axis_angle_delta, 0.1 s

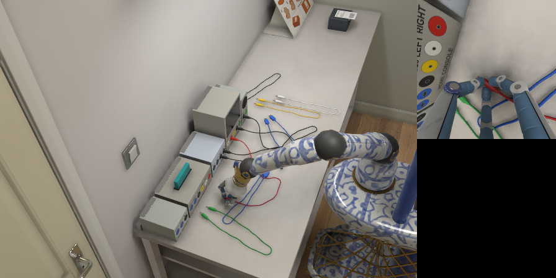R 570 252 838, 40 -2 -91, -91 6 -41, 10, tips 0 -12 146, 12 6 147, -12 7 147. Base. Camera 68 1230 2287, 35 -61 -71, -90 -43 -8

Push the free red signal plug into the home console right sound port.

position: 0.1 0.0 -0.1; rotation: -0.28 -0.96 0.08 0.7; gripper: 0.0; thumb: 0.0 0.6 -0.3; index: -1.0 -0.5 -0.5; middle: 1.1 -0.6 -0.5
base: 0.0 0.0 0.0
